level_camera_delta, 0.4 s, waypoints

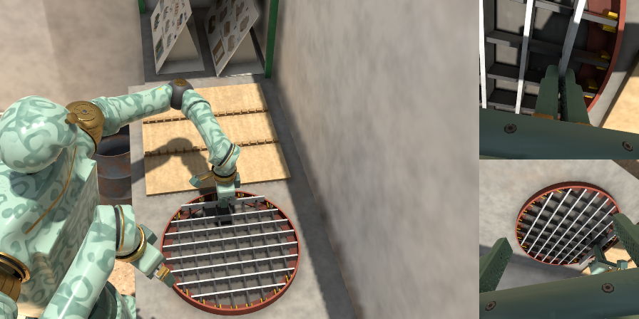R -158 865 501, 14 96 24, -80 -3 60, 110. L -11 1131 869, 0 100 1, -17 -1 99, 5. Base. Camera 1176, 2 74 68, 100 -3 0

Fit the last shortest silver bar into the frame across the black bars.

R499500500 L500516502499500499495 B500500500
